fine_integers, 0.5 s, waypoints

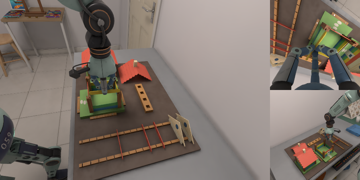R 426 40 955, 0 -1 -100, 5 100 -1, 0, tips 0 -8 146, 4 4 146, -6 4 146. Base. Camera 409 -334 1320, 25 67 -70, 96 -27 8
42570,4015,95481,838,31392,-155,0,0,-775,14611,442,418,14550,-566,401,14550,0,0,0

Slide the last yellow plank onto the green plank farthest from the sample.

42222,4670,94144,-70,31399,-159,2891,0,1595,13025,-2231,-1369,12102,2069,-1277,12127,-1,1,0
